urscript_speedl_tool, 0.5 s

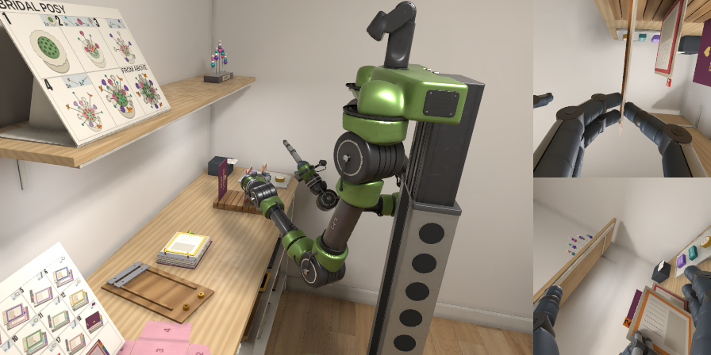R 133 468 1452, -41 -17 90, 43 83 35, 126, tips 0 -81 142, 12 79 143, -12 79 143. L 14 553 1450, 25 10 96, -97 -3 26, 0, tips 0 8 145, 12 -8 146, -12 -8 146. Base. Camera 760, 2 36 93, 100 -6 0

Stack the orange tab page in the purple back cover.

speedl(in_tool([0.000, -0.001, -0.001, 0.00, 0.00, 0.00]), a=5) # right
rq_move(0) # right
set_thumb([0.000, 0.000, 0.000]) # right
set_index([0.000, 0.000, 0.000]) # right
set_middle([0.000, 0.000, 0.000]) # right
speedl(in_tool([-0.088, 0.031, -0.069, 0.35, 0.30, 0.10]), a=5) # left
rq_move(255) # left
set_thumb([0.000, 0.000, 0.000]) # left
set_index([0.000, 0.000, 0.000]) # left
set_middle([0.000, 0.000, 0.000]) # left
set_base([0.000, 0.000, 0.000])
